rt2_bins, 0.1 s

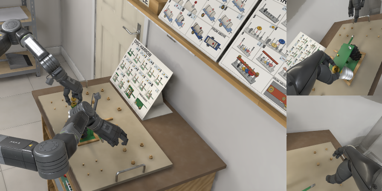R 562 -242 152, 29 30 -91, 71 -71 0, 69, tips 15 5 124, 24 89 125, 6 89 125, -10 41 66, -21 39 60. L 483 51 156, 0 1 -100, -88 47 1, 11, tips 15 -29 124, 15 -65 125, 6 -45 63, -11 -43 56, -22 -41 51. Base. Camera 64 -1255 1157, 43 71 -56, 88 -46 9

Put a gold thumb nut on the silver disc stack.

0 128 128 128 128 128 128 70 128 128 128 128 128 128 128 128 128 128 128 128 128 128 128 128 128 128 128 128 97 255 128 128 128 128 128 128 128 128 128 128 128 128 128 128 128 128 128 128
